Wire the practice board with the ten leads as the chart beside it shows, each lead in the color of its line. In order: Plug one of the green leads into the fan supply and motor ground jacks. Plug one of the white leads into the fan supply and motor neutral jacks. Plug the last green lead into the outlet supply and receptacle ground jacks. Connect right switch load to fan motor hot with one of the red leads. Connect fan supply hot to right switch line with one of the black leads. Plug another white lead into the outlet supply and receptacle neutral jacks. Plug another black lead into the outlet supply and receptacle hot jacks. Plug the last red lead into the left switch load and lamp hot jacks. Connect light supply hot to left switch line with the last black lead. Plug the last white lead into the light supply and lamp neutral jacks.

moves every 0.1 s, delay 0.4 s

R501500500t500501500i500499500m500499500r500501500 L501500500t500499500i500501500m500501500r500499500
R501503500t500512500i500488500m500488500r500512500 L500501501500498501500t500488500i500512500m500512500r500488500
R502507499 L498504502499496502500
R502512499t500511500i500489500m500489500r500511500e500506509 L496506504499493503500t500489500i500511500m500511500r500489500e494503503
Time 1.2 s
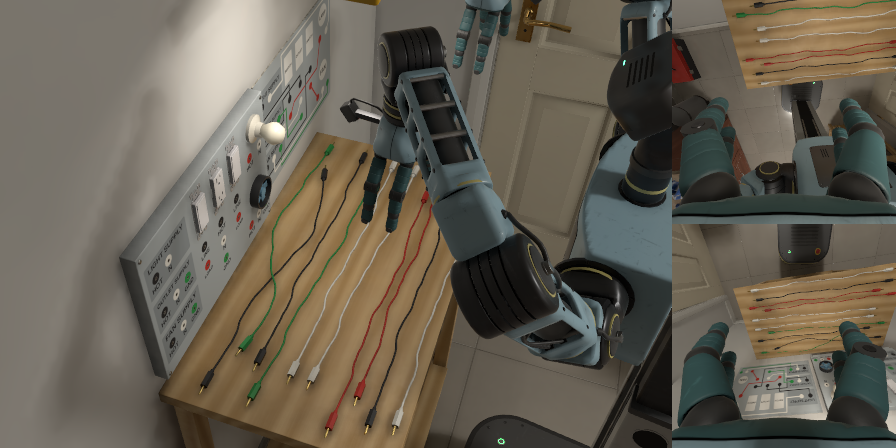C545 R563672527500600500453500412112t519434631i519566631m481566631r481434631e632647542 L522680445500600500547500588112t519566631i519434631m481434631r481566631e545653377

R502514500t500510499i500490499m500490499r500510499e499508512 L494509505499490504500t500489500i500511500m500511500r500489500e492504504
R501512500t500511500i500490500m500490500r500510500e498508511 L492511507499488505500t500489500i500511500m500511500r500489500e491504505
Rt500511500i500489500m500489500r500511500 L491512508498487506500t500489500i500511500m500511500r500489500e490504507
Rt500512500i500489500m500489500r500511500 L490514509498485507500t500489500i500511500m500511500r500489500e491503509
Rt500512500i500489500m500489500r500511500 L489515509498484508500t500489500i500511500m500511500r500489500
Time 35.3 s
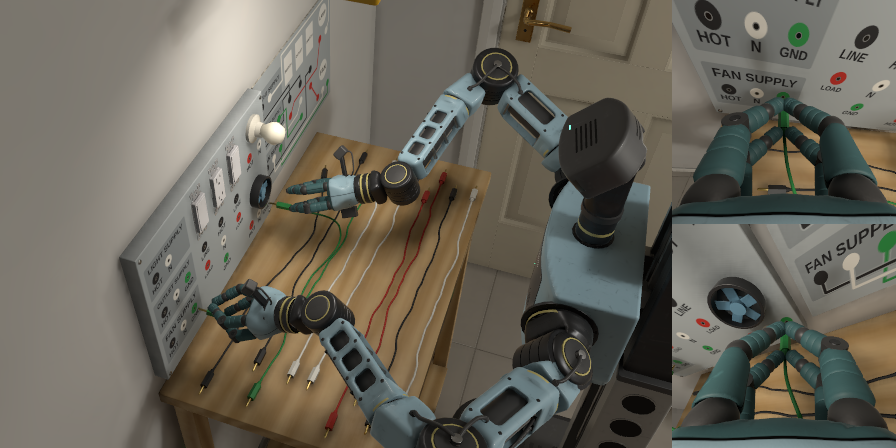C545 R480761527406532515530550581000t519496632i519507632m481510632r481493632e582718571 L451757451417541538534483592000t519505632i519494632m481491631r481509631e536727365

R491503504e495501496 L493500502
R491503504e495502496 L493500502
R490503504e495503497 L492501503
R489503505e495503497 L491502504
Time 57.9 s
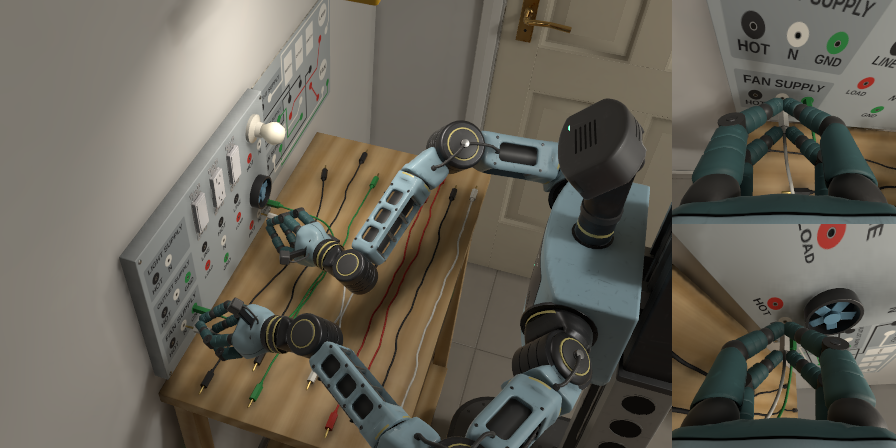C545 R472765513433516573512406532000t519494631i519506631m481509631r481491632e558725523 L446757442418541540536483592000t519505631i519493631m481491631r481509632e540731361

R493502506 L491502503
R492502506 L491502503
R493501505 L492501503
L495500502500500501500
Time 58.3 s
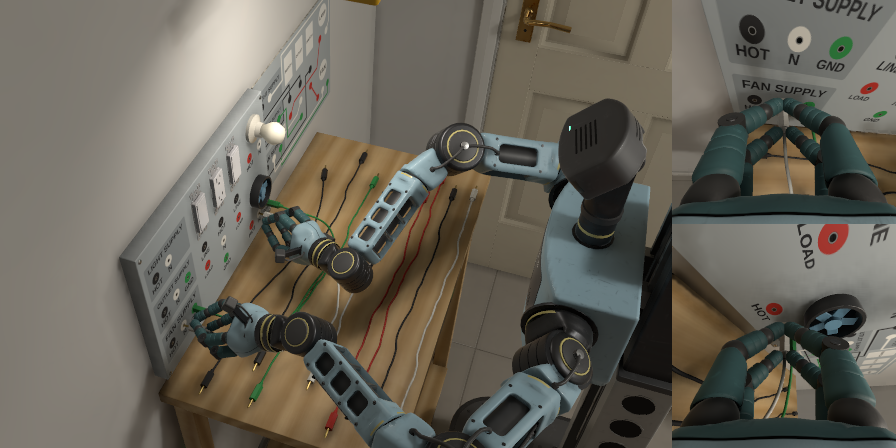C545 R470765514433516572512406532000t519494631i519506631m481509631r481491632e558726522 L444757443418541540536482592000t519505631i519493631m481491631r481509632e538731362

hold
hold
hold
hold
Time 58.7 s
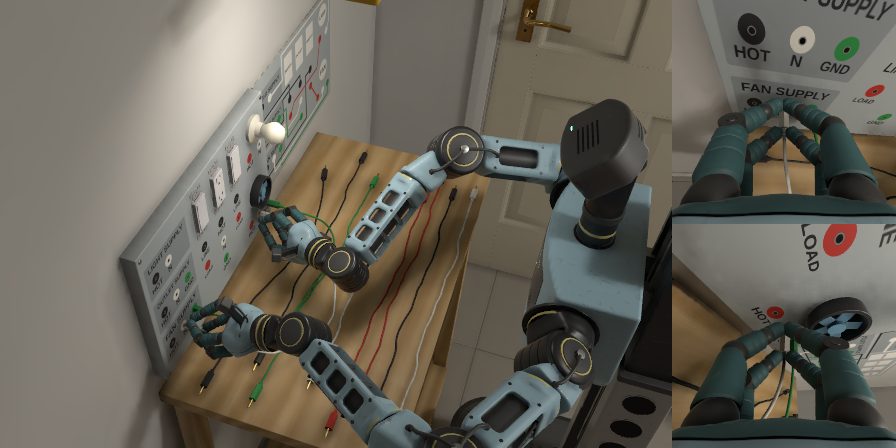C545 R468765514433516573512406532000t519494631i519506631m481509631r481491632e557727522 L442757443418541540536483592000t519505631i519493631m481491631r481509631e537730363

R495501505 L494501503
R492501507 L491501505
R490502507 L488502506
R488503508e497511501 L487503506
R488504507e498512502 L488504505
R487505509e497513503 L486506506
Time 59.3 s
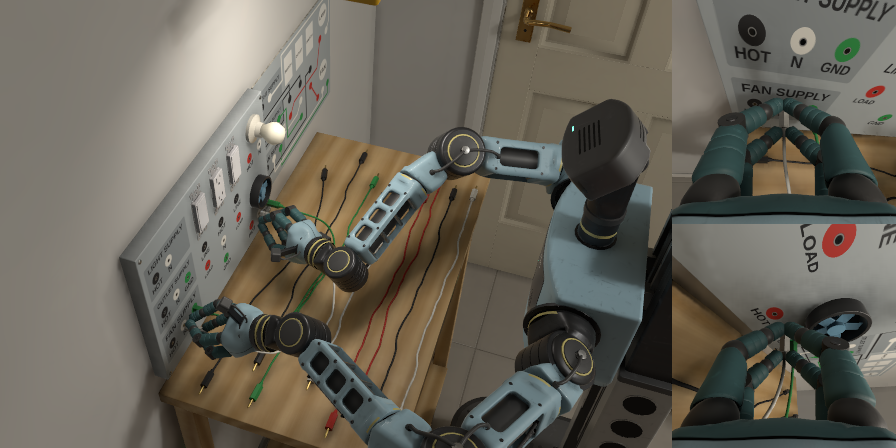C545 R468765515433516573512406532000t519494631i519506631m481509631r481491632e557728522 L442757443418541540536483592000t519505631i519493631m481491631r481509631e536730364

R487505509 L486506506
hold
hold
hold
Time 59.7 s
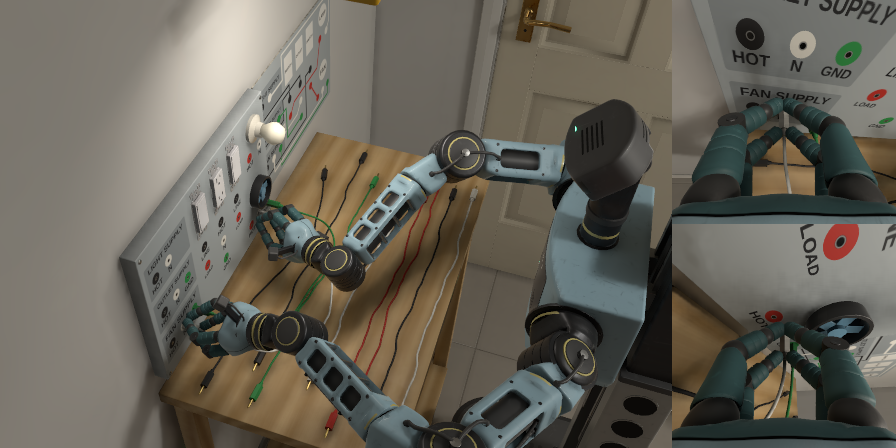C545 R467765515434516573512406532000t519494631i519506631m481510631r481492632e557731522 L441757444418541540536483592000t519505631i519493631m481491631r481509631e535730366

R495502504 L494502502
R501499501 L501499499m500508498
R504499500t500501499i500497498m500495498r500505498 L504498499t500499499i500504498m500505499r500495499
R505498499t500494500i500504499m500501499r500498499 L505498499t500506500i500497499m500498500r500502500
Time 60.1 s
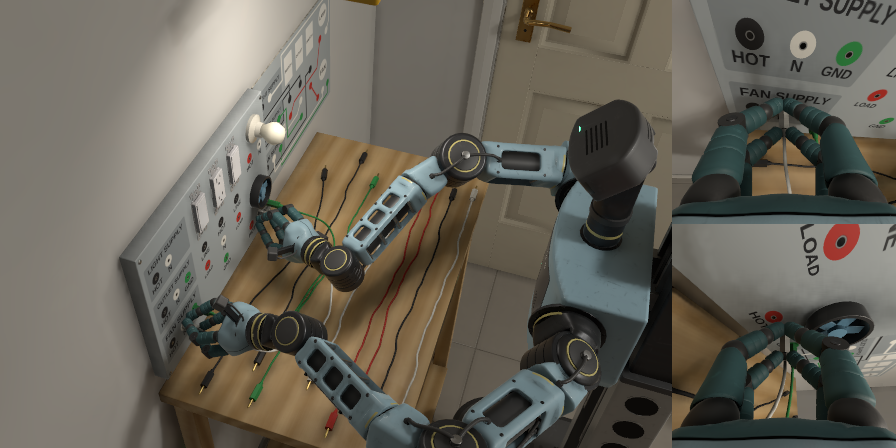C545 R467765515434516573512406532000t519494631i519506631m481510631r481492631e557732522 L441757444418541540536483592000t519505631i519493631m481491630r481509631e534729366

R506498499t500490500i500509500m500505500r500493500 L506498499t500510500i500492500m500493500r500506500
R510498498i500509500m500506500r500492499 L508497498t500510500i500491500m500493500r500507500
R521497495m500506500r500492500 L514493496m500493500r500506500
R533495494500501501500m500503500r500496500 L519486493500499500500t500503500m500497500r500503500
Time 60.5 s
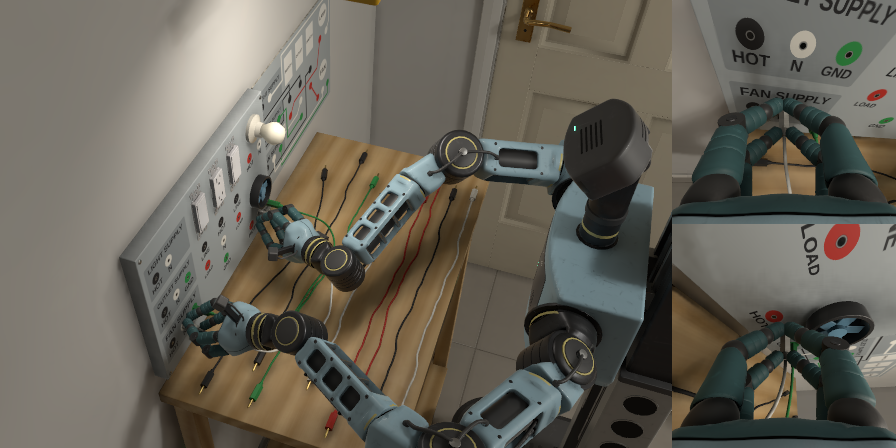C545 R467765515433516573512406532000t519494631i519507631m481510631r481492631e557729523 L441757444418541540536483592000t519506631i519493631m481491631r481509631e536730364

R542493500498503503500m500501500r500499500 L520478494500496499500e509496493
R546493509496507505500 L518473495500492498500e505491498
R544492519493511509500 L515473498499487496500
R540493525492515512500t500498500i500502500m500501500r500499500e506486513 L513476500499482494500t500502500i500498500m500499500r500502500
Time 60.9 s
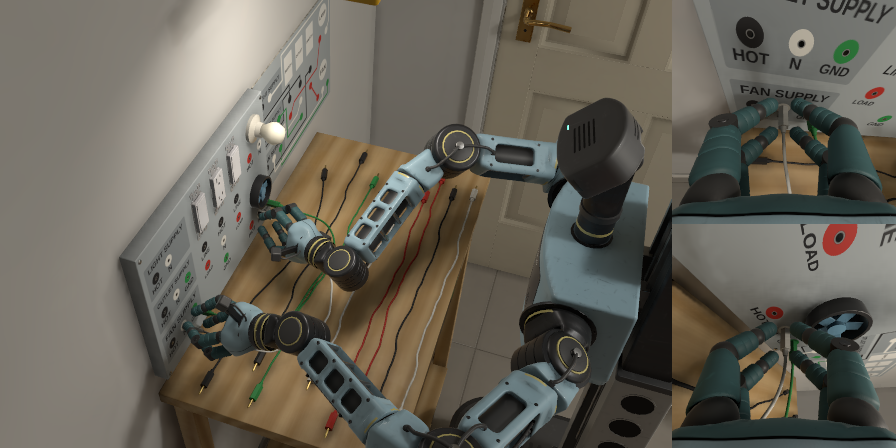C545 R470765514433517572512406532015t519484631i519515631m481516631r481484631e558727525 L443756443418541540536483592015t519516631i519485631m481484631r481516631e539731362

R535494529491518514500e507483506 L512480500499479493500
R532494531490519515500e507482504 L513484499499477494500
R529495533490519515500m500501500r500499500e507483505 L514488498499476494500m500499500
R528495534489519515500e508482504 L516493498499475495500
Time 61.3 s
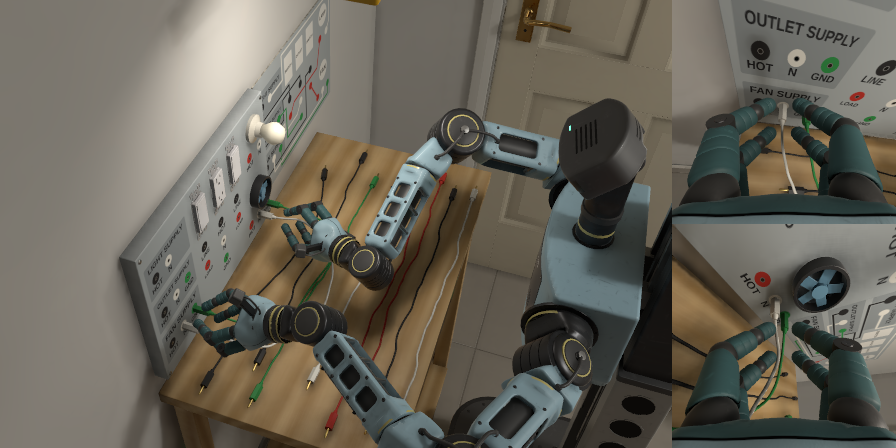C545 R485763517438516577522409536016t519484631i519516631m481517631r481483631e560722532 L449748441415544530525482595017t519517631i519483631m481483631r481517631e540728362

R526496534489519515500e508483505 L518497498499474495500
R525497534489519515500e508485506 L520500497499474496500
R524498533490519515500e508486506 L523504496499474496500
R523498533490519515500e508487507 L525508495498474497500
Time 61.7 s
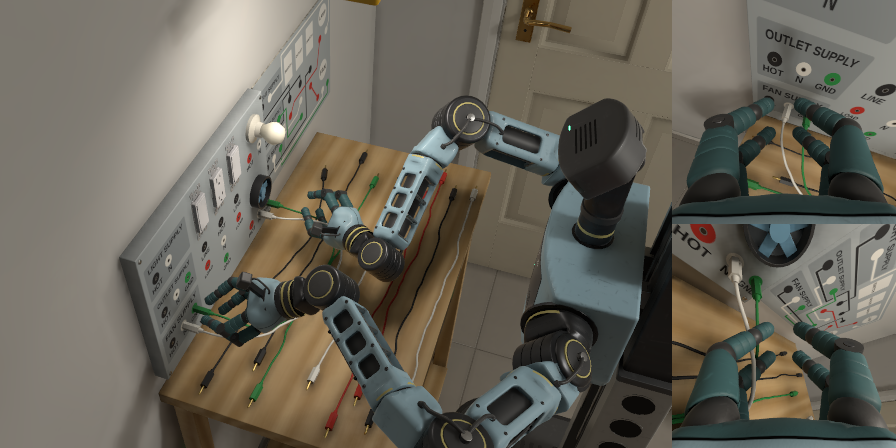C545 R494761526449515585540417539019t519482631i519518631m481518631r481482631e562716533 L452745440414549511503482598020t519518631i519482631m481482631r481518631e536721367

R523499533490518514500e508488508 L527513495498474497500
R523500533490518514500r500503500e508491513 L529516495497474498500
R524500533491517514500r500505500 L532519495496475498500
R525501533491517514500r500508499 L535522494495475499500
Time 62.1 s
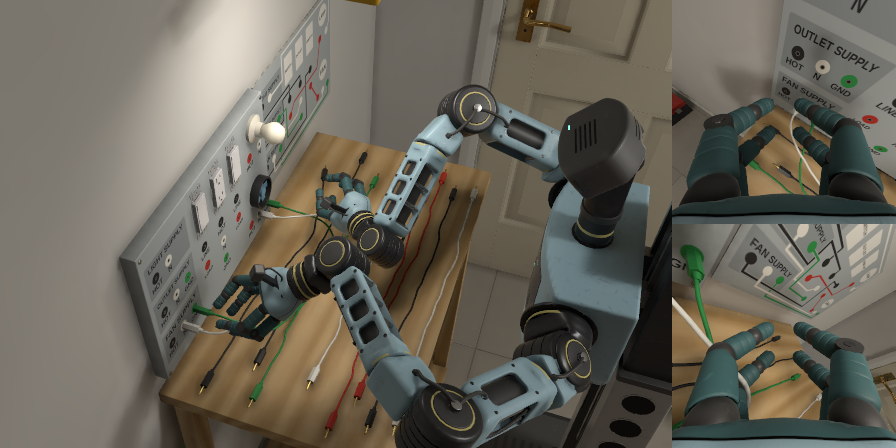C545 R502761537466519592563432537019t519482631i519518631m481518631r481480631e565711535 L459746437417554485472483594020t519518631i519482631m481482631r481518631e533716375

R525502534491516514500r500511499 L538525494495475499500e488496528
R526504535491516513500r500515499 L539529494495474499500e489493532
R525505536492515513500r500518499 L540531495494474499500e491489536
R519506529491515514500r500505500 L538536493493474499500e493488539
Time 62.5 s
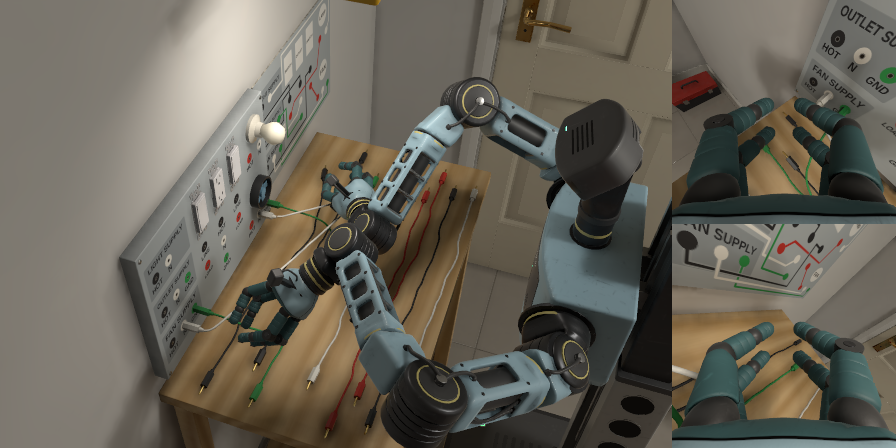C545 R506761545481524595580448529019t519482631i519518631m481518631r481472632e566709539 L467752434426555462447487584020t519518631i519482631m481482631r481518631e529714382

R513508523492517514500r500498500 L534541489493475498500e494490542
R512509521491518514500 L533542488493475498500e494494543
R514510520491518515500r500496500 L532540490493477498500e493499542
R515511520491518515500 L529537493493478498500e493503541
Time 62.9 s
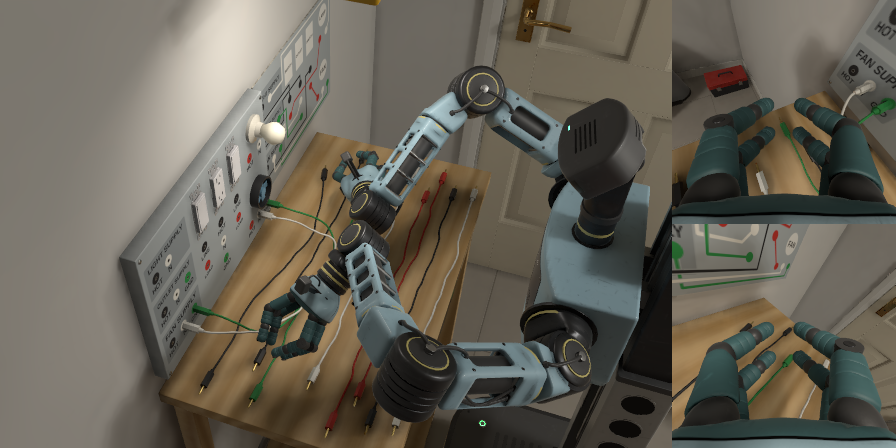C545 R515763557494532595591463518019t519482631i519518631m481518631r481487631e570709547 L480761433439552440427491568020t519518631i519482631m481482631r481518631e526711393

R514513517491519515500 L519532497494483498500e493507535
R511515514491519514500 L505525501496488498500
R509517510491518514500 L482517509
R507517507492517513500 L463510515
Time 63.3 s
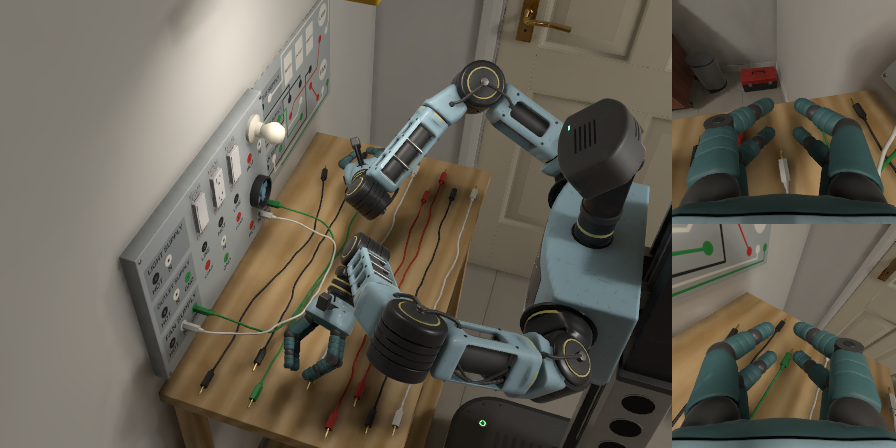C545 R519766563506541591598479503019t519482631i519518631m481518631r481482631e572711553 L489774429457548423412497548020t519518631i519482631m481482631r481518631e524709405

R505517504493514511500 L452505520
R503515502495510508500 L450502521
R501512501 L454501519
R500509500499503502500 L461500516
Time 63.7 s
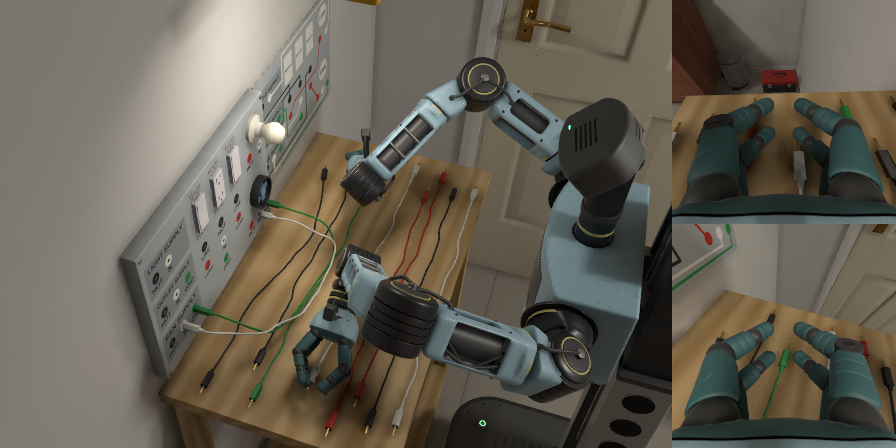C545 R522770566515550585599492487019t519482631i519518631m481518631r481482631e573714558 L489780430466545417408500538020t519518631i519482631m481482631r481518631e522713414

R500506500 L473499510
hold
L494499502
hold
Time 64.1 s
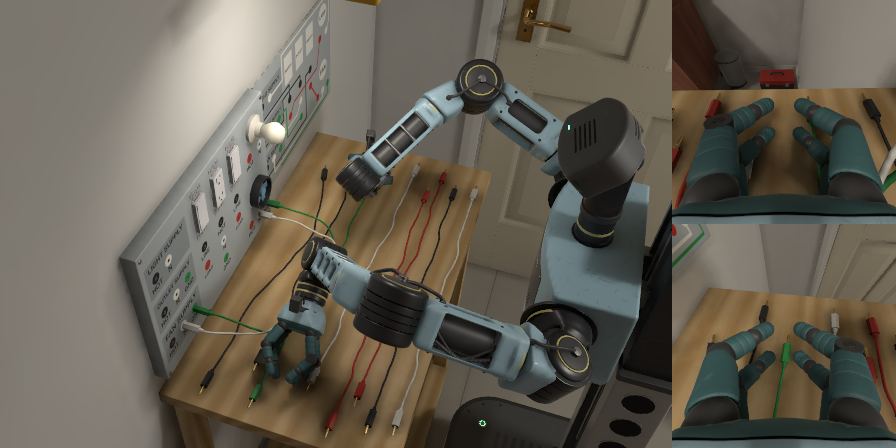C545 R522775567519556581597500477019t519482631i519518631m481518631r481482631e572717559 L474781436467545417407501537020t519518631i519482631m481482631r481518631e521719422

hold
hold
hold
hold
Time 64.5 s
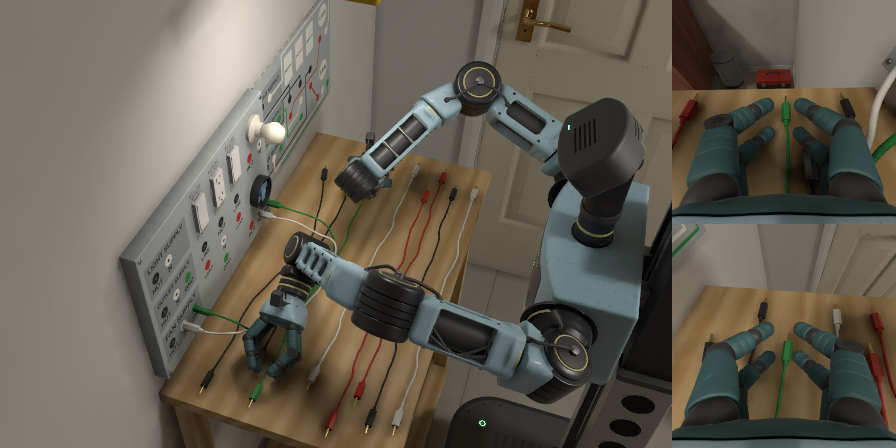C545 R522777567520556581597500476019t519482631i519518631m481518631r481482631e572717559 L468781438466545417407500538020t519518631i519482631m481482631r481518631e520720424

R500499499
R500499498
hold
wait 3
R502502498504500499500 L499503496499501501500
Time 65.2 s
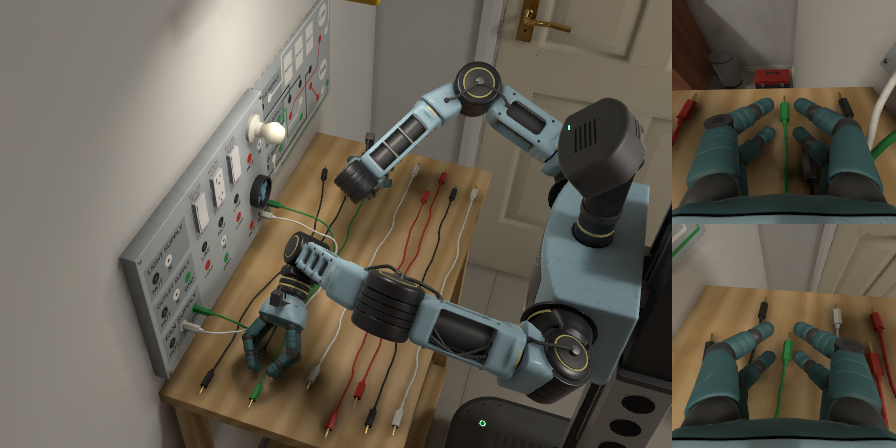C545 R522777567520556581597500476019t519482631i519518631m481518631r481482631e572717559 L468781438466545418408500538020t519518631i519482631m481482631r481518631e520720424

R502505497508500498500 L498507492498502501500t500499500i500501500m500501500r500499500
R502508496511501497500t500503499i500495499m500495499r500505499 L497507490497502502500t500496499i500505499m500505499r500494499
R501511496511501497500t500502500i500498500m500498500r500503500 L496505489497502501500t500495499i500507498m500507498r500493498
R501513496510500498500t500503499i500496499m500496499r500504499 L497502491497502501500i500507498r500493498
R502514497508500498500t500499500i500501500m500501500r500499500 L498501493t500497499m500505498r500495498
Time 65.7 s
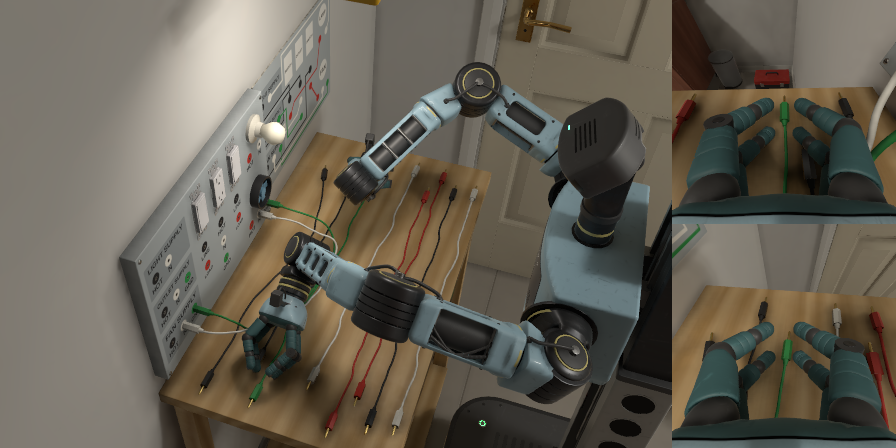C545 R522777566521552583597500476019t519482631i519518631m481518631r481482631e571718558 L468782437465544417408500539020t519518631i519482631m481482631r481518631e520720424

R502513498t500502499i500496499m500496499r500504499 L499501496498501501500t500500501i500500501m500500501r500500501
R502511499t500503501i500497501m500497501r500503501 L500501498t500499500i500502500m500502500r500498500
R501508500501500500500t500503501 L500502499t500498501i500501502m500500502r500499502
R501506500t500503501i500497501m500497501r500503501 L501503499t500496500i500502501m500502501r500498501
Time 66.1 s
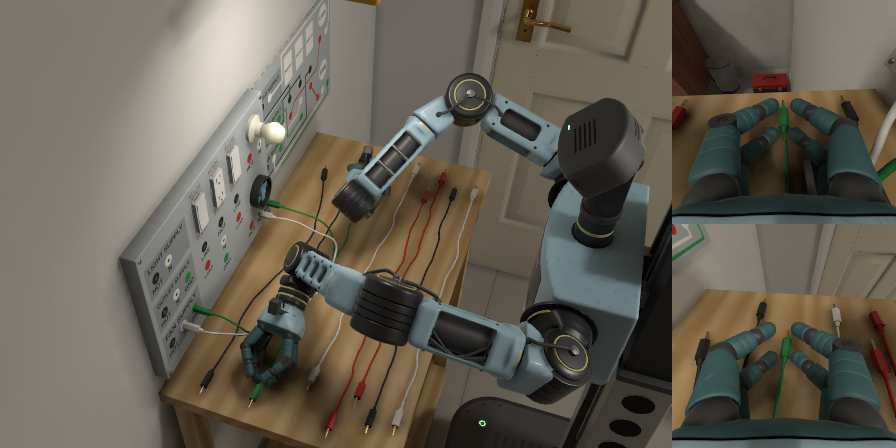C545 R522781565522543587597500475014t519485630i519515630m481515630r481485630e567721554 L467783435463542417409500541009t519513630i519489629m481488629r481511629e520721423

R501504500t500504500i500496500m500496500r500504500 Li500502501r500498501
Rt500505500i500495500m500495500r500505500 L501502500t500496501i500504501m500503501r500496501
Rt500505500i500495500m500494500r500506500 Lt500496500i500504500m500504500r500501500
Rt500505500i500495500r500506499 Lt500496500i500505500m500499500
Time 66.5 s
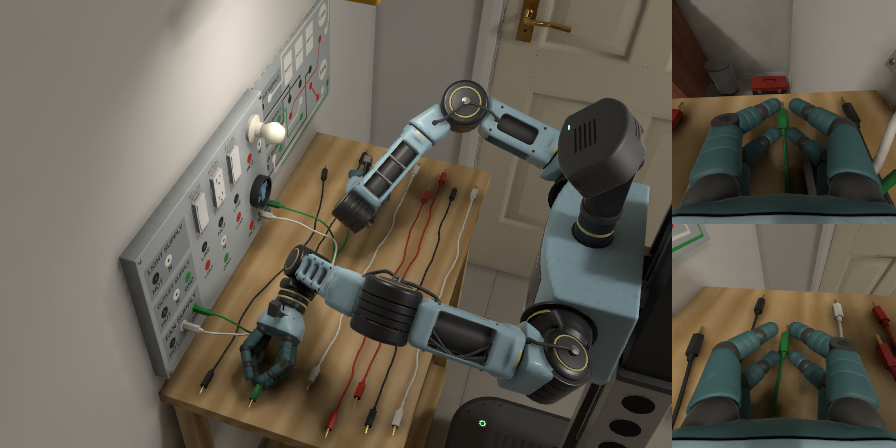C545 R522783565523541589597500475008t519488631i519511631m481512631r481488631e566724553 L466784434462540417409500541005t519511631i519490631m481489631r481510631e520721423

Rt500504500i500496500m500493499r500507499 Lt500495500i500505500
Rt500502499i500496498m500494497r500506497 L500501500t500495500i500505500m500499500
Rt500505498i500492497m500489496r500510496 Lt500494499i500506499
R500503502r500510496 Lt500497498i500505497m500502499r500498499
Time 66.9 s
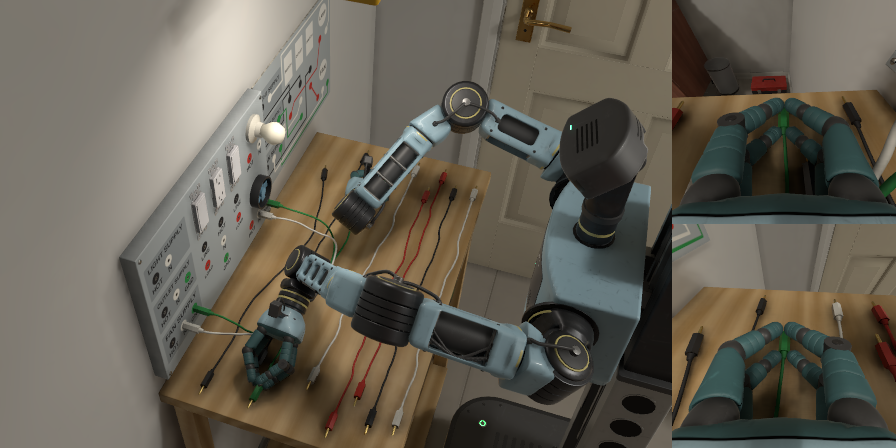C545 R523783565523540589597500475000t519493631i519507631m481511632r481490632e565724552 L466784434462540417409500541000t519507631i519493631m481490631r481511631e520722423

R500500501t500505498i500492497m500489496 L500498500t500495497i500510495m500506498r500494498
R500497501t500505498 L500494500t500496497i500508496m500505498r500495498
R500492501 L501490501t500494498i500510496m500507498r500494498
R500487499 L502486502t500494498i500509496m500506498r500494498
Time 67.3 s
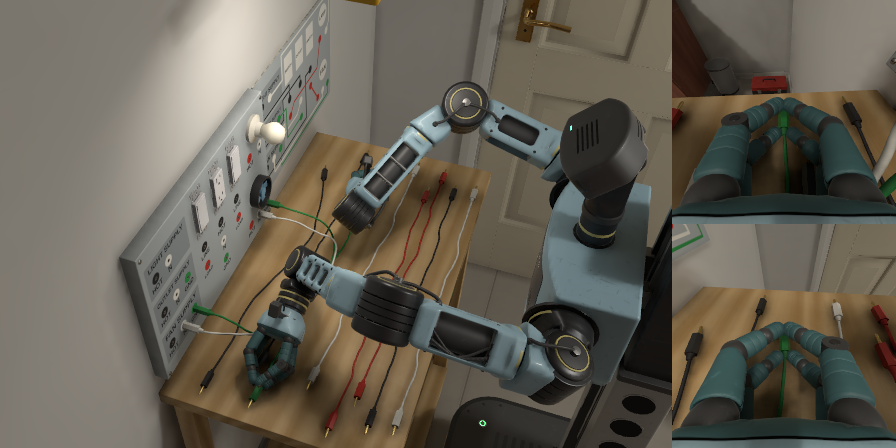C545 R523783565523540589597500475000t519494631i519506631m481510632r481492631e565724552 L466784434462540417409500541000t519505632i519493633m481490631r481511631e520722423

R501483497 L503482502
R501482497 L503482502
R501486498 L502486501
hold
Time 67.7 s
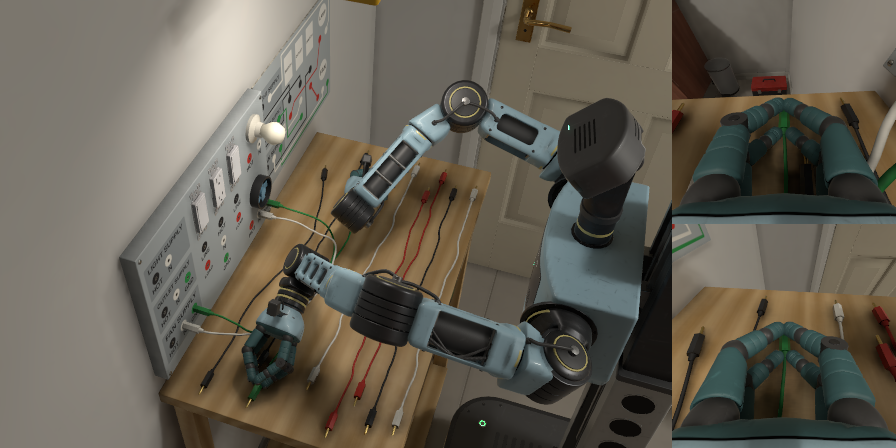C545 R522781565523541588597500475000t519494631i519506631m481510632r481492632e566723553 L466781435462541417409500541000t519506632i519494632m481491631r481510630e520720423

hold
hold
hold
hold
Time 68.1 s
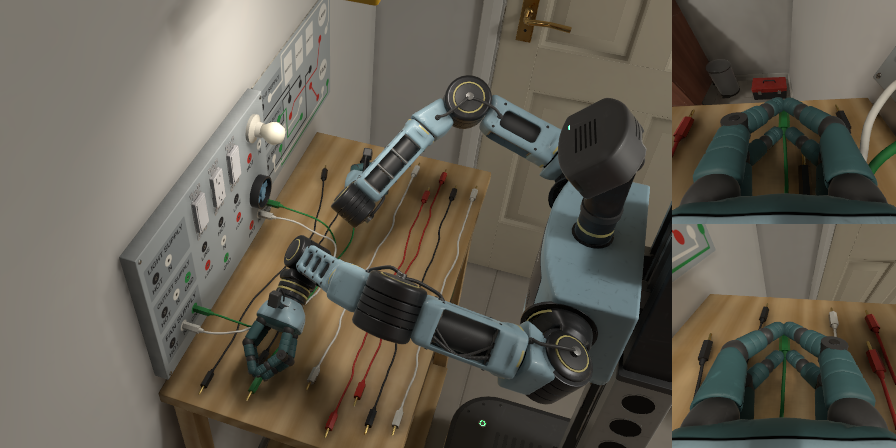C545 R522778564523541588597500475000t519494631i519506631m481510632r481492632e567720553 L467778435462540417409500541000t519506632i519494632m481491631r481510631e521718422

R511496495e502492498 L514495497
R522491490e506482498 L526490493
R536484483500499501500e513471500 L536484491501501500500e505482477
R544478479500497501500e519464500 L538479490502504500500
R539475476499491503500e522460497 L525474496504510499500
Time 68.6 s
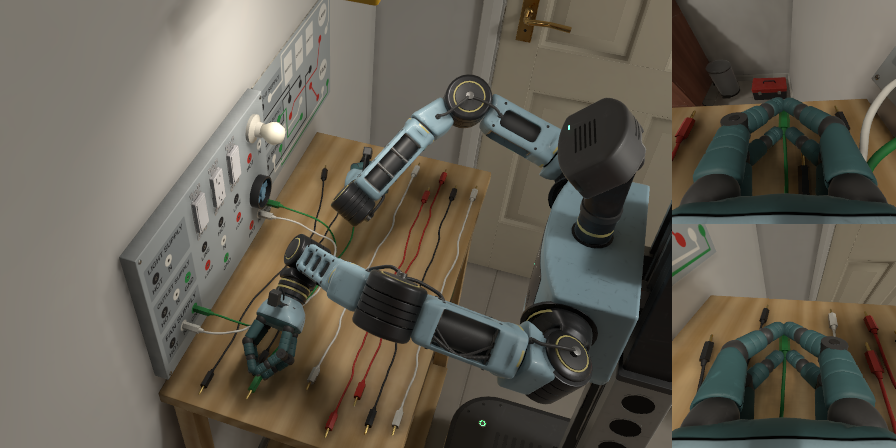C545 R522777564523541588597500475000t519494631i519506631m481510632r481492632e567720553 L467777435462540417409500541000t519506632i519494632m481491631r481510631e521718422

R527474475498485504500e523458491 L508469503505516498500
R509476473498481505500e521459482 L493466510506520498500
R494479471498478505500e517466478 L485465513506523498500t500494497
R482482468498477504500e510477479 L481466514505524499500
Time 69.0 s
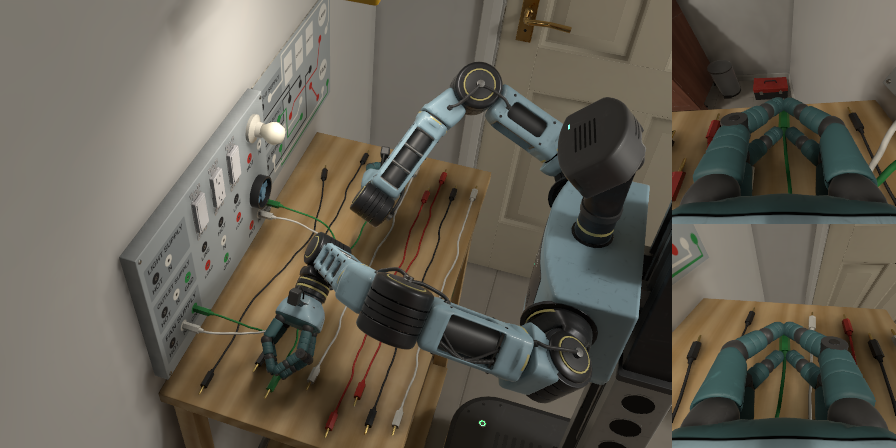C545 R534771558516542589598502481000t519494631i519506631m481510632r481492632e572709553 L477771432457543420412499547000t519506632i519494632m481491631r481510631e523711414

R473484464497476504500e505485482 L481467514505526500500
R467486461497475504500 L481468514504526500500
R463488459497475504500 L483470513504526501500
R461489456498475504500 L485471512503526501500e509499467
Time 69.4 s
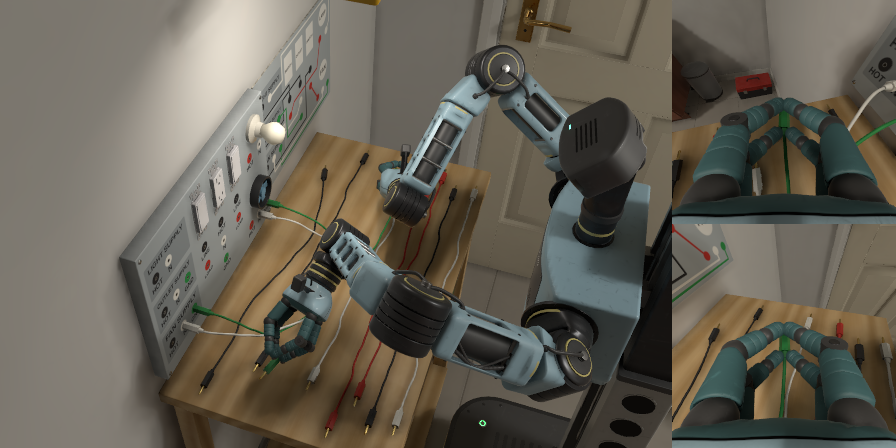C545 R532764548493544590600507504000t519494631i519506631m481510632r481492632e578698547 L472760437441548436426498567000t519505631i519494632m481491631r481510631e527704406

R459489454499474503500 L486473511503526502500e507507464
R457490451499474503500 L487475510503526502500e504514461
R455491450499474503500e489508485 L488476509503526503500e504518460
R454492449499474503500 L490477508503526503500e506518461
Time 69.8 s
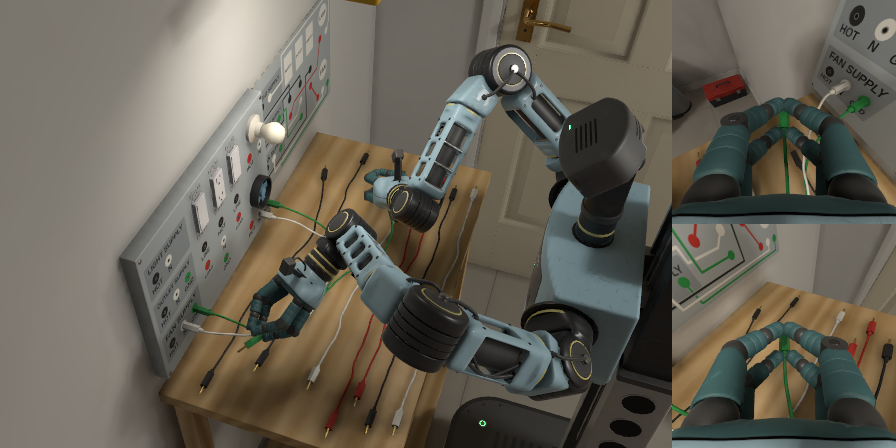C545 R521761538472546584596510527000t519494631i519506631m481510632r481492632e577696542 L467752441427550454444495583000t519505631i519494632m481491631r481510631e531701397

R453493449499474503500 L491478507503526504500
R453493448499473504500 L492480507503526504500
R452493447500473504500 L492481506503526504500
R452494448500473504500 L493483505503525504500
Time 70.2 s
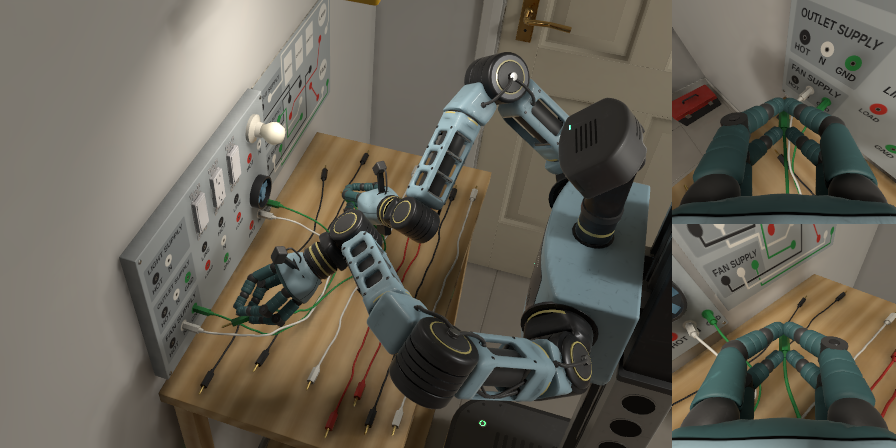C545 R507758522449545573585513551000t519494631i519506631m481510632r481492632e574697536 L463745444417550477469491595000t519505631i519494632m481491631r481510631e533705385

R452495448500473504500 L492485505503525505500
R452496450500474504500 L492487505504525505500
R454496453500475504500 L492488505504524505500
R457497460500477503500 L491490504504522504500
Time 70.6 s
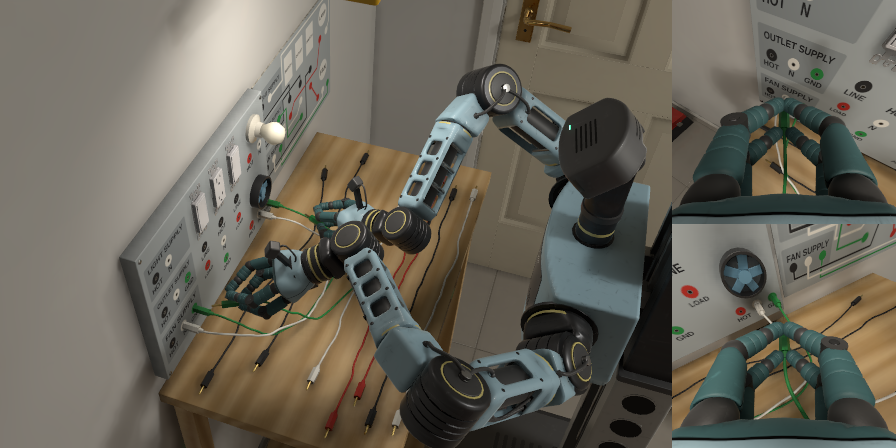C545 R491756506430544556568515572000t519494631i519506631m481510632r481492632e571700530 L460739447412547503496487599000t519505631i519494632m481491631r481510631e536711374

R460499466500480503500 L490493503503518504500
R465501476500486503500 L488496503502513503500
R469502484500491502500 L486498504502508502500
R479503491 L490500504
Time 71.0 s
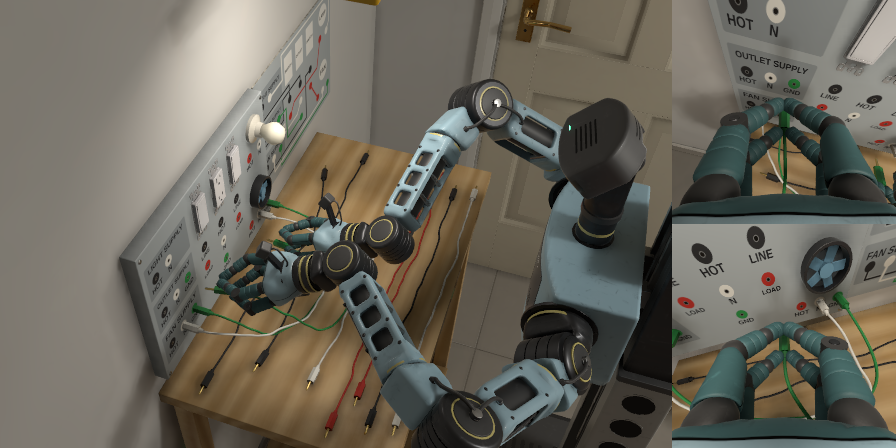C545 R476755490417541536546517587000t519494631i519506631m481510632r481492632e567705526 L457736449414543527522484596000t519505631i519494632m481491631r481510631e539717366

hold
L499499501
hold
hold
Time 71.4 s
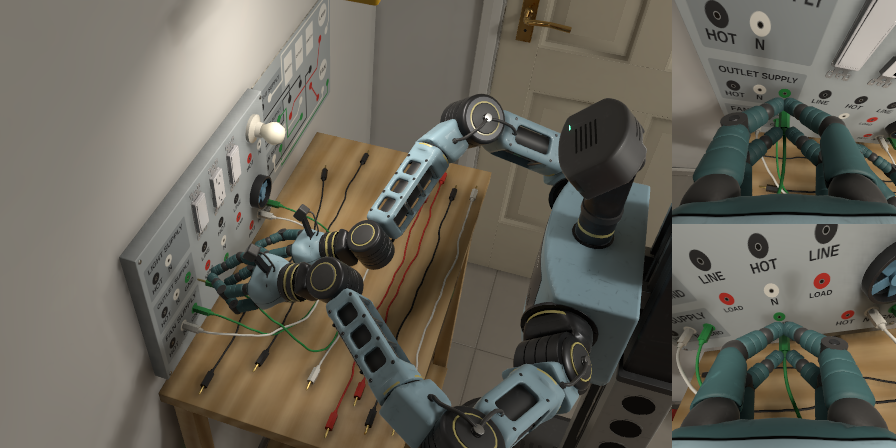C545 R465756483412540526535517592000t519494631i519506631m481510632r481492632e563711522 L452735450417540538533483593000t519505631i519494632m481491631r481510631e539719365

hold
hold
hold
R502499502 L502499502
